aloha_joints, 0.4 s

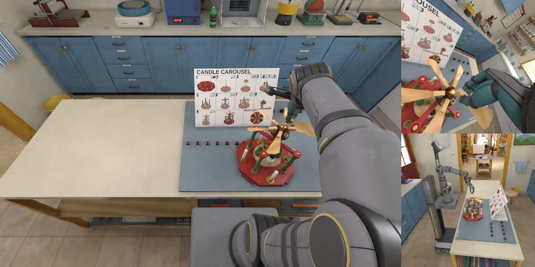R joints 8 -16 -6 117 -25 52 39, 397 -133 320, -6 0 -100, 73 -68 -5, 7, tips 13 30 105, 19 50 105, 6 50 105. Torso joints 576. Base. Head 0 52. Camera 14 159 721, 62 0 -78, 0 -100 0
[0.142, -0.281, -0.099, 2.038, -0.433, 0.905, 0.681, 0.09, 0.013, 0.030, 0.105, 0.019, 0.050, 0.105, 0.006, 0.050, 0.105, 0.576, 0.000, 0.000, 0.000, 0.002, 0.901]

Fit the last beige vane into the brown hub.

[0.243, -0.240, -0.016, 2.153, -0.635, 0.853, 1.084, 0.00, 0.014, 0.044, 0.099, 0.018, 0.042, 0.103, 0.005, 0.043, 0.102, 0.576, 0.000, 0.000, 0.000, 0.000, 0.900]
